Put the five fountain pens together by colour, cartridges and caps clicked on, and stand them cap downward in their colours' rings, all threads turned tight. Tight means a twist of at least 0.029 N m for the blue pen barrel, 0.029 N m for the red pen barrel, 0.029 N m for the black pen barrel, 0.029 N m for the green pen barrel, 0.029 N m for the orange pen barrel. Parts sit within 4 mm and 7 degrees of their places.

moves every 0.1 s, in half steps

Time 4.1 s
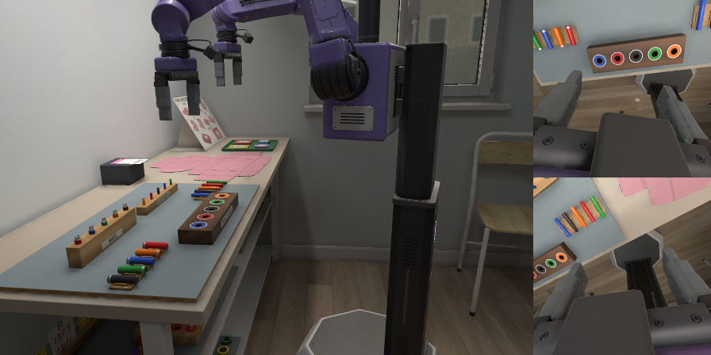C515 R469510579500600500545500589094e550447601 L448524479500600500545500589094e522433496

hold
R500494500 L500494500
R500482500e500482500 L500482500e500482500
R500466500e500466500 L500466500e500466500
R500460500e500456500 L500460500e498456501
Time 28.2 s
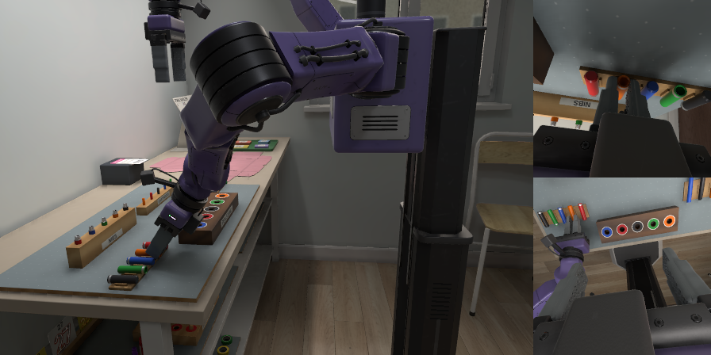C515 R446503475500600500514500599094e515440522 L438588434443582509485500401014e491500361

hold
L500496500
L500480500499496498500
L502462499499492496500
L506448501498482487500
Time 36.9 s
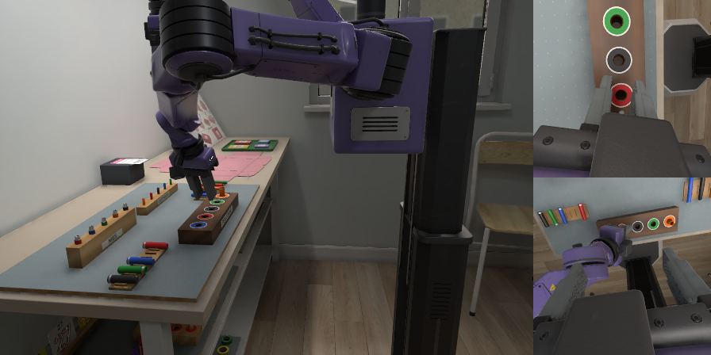C515 R446503475500600500514500599094e515441522 L460572475515592535592500460026e476488382

L475504423471540514500e504486495
L475504423472538516500e506482494
L474504424472538519500e506484494
L472504425473538520500
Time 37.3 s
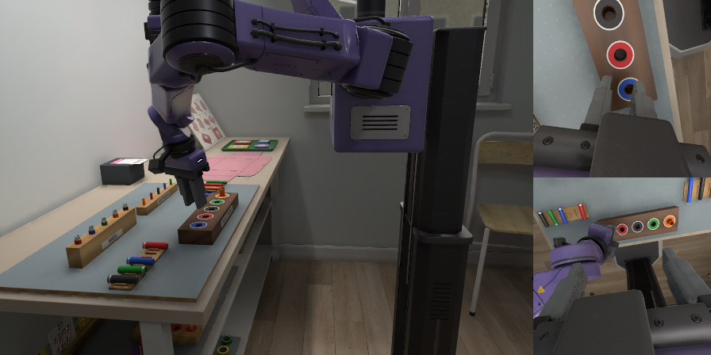C515 R446503475500600500514500599094e515440522 L456573462512598517581500441026e477486381

L473502427476538521500
L473502427477538523500
L471500428479538523500
L471502428480538525500
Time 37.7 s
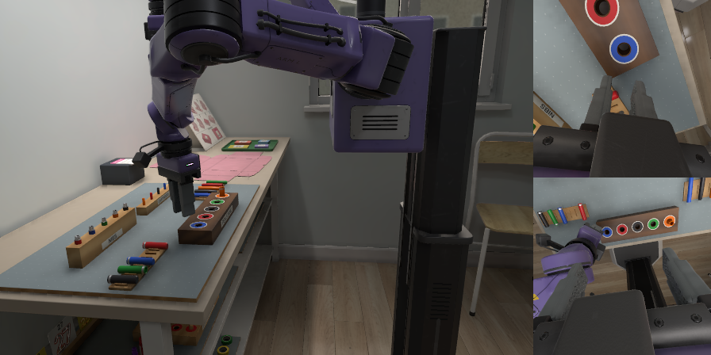C515 R446503475500600500514500599094e515440522 L451573450502600502565500424026e479483378

L470502429480538525500e520498468
L472504432482538527500e522504464
L470502433483538528500e526508459
L471504435485538529500
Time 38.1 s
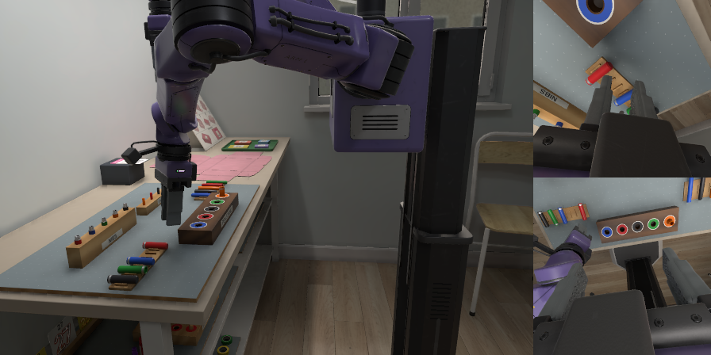C515 R446503475500600500514500599094e515440522 L446573438486599493547500412026e483483372

L471502435485538529500
L471504438488538529500
L470504441491538530500
L473508444494538530500
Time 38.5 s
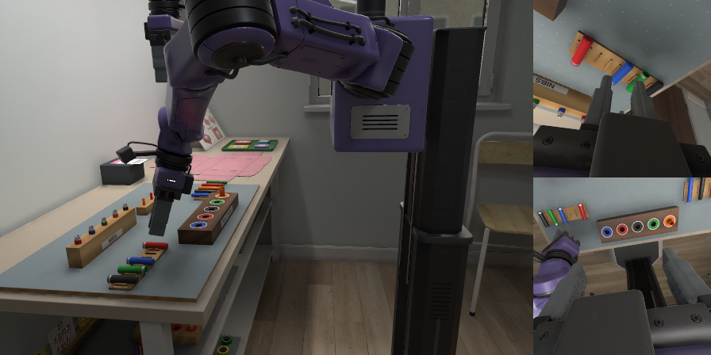C515 R446503475500600500514500599094e515440522 L441574427468594492526500404026e489485363

L474510446494538530500
L475514452495538532500
L477518458497538531500
L484528472499532527500
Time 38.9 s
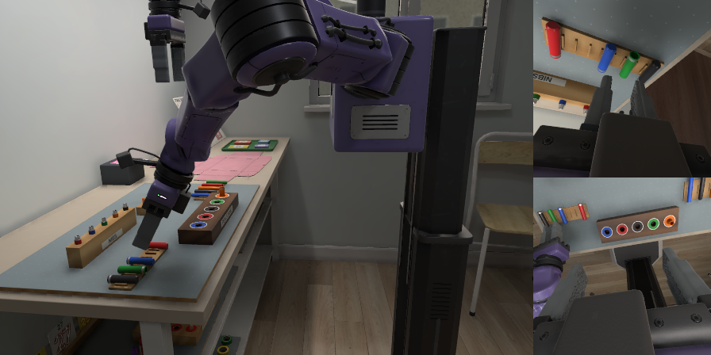C515 R446503475500600500514500599094e515440522 L437576419451587498504500400026e499490354

L490536485500524522500e530532476
L496532498501514512500
hold
L498504501501502502500
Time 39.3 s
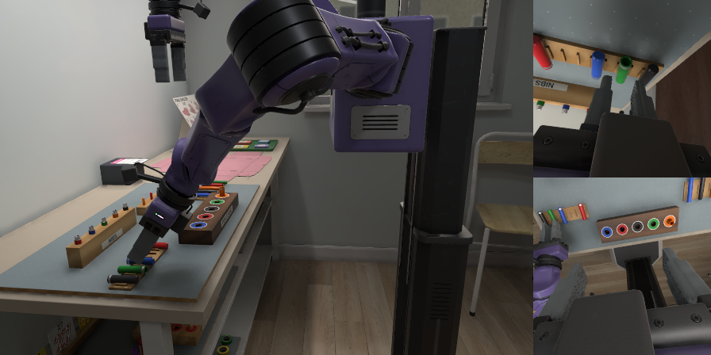C515 R446503475500600500514500599094e515440522 L436581417443582504493500400026e502494352

hold
hold
hold
L500514500
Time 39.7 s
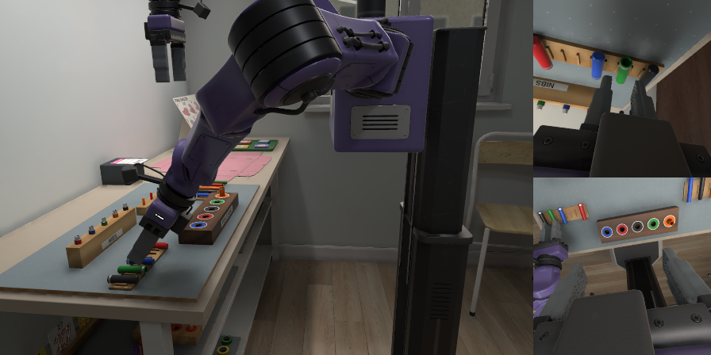C515 R446503475500600500514500599094e515440522 L436581417443582504493500400026e502494351

L500526500
L502536499
L502534499
L502524499
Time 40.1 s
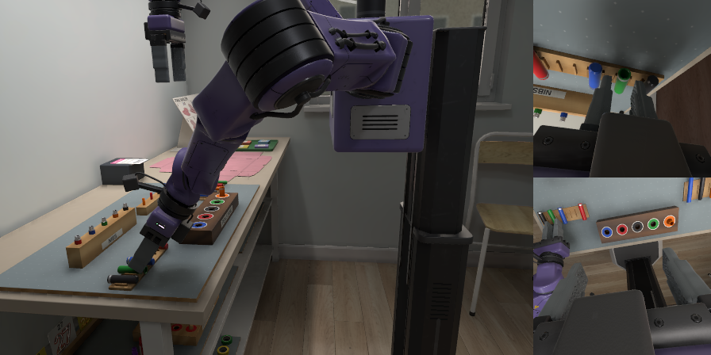C515 R446503475500600500514500599094e515440522 L436586417443582504493500400026e500495353

hold
L500504500
hold
hold
